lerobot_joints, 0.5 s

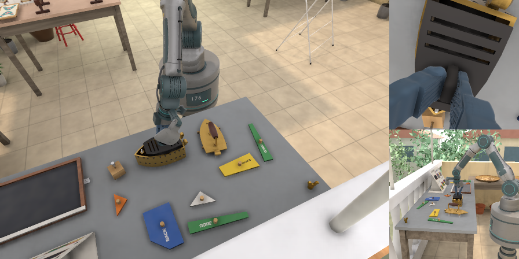R joints 23 29 111 -27 35 84, 502 -271 109, 2 -29 -96, 100 7 0, 11. Torso joints 151. Base. Camera 1075 -297 793, -64 18 -75, 32 95 -4
{"j1.pos": 23.0, "j2.pos": 29.4, "j3.pos": 110.7, "j4.pos": -27.0, "j5.pos": 34.8, "j6.pos": 84.4, "grip.pos": 13, "t1.pos": 150.9, "forward.pos": 0.0, "left.pos": 0.0, "turn_left.pos": 0.0}

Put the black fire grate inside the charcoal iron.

{"j1.pos": 23.0, "j2.pos": 30.6, "j3.pos": 111.1, "j4.pos": -28.1, "j5.pos": 33.5, "j6.pos": 85.7, "grip.pos": 0, "t1.pos": 151.0, "forward.pos": 0.0, "left.pos": 0.0, "turn_left.pos": 0.0}
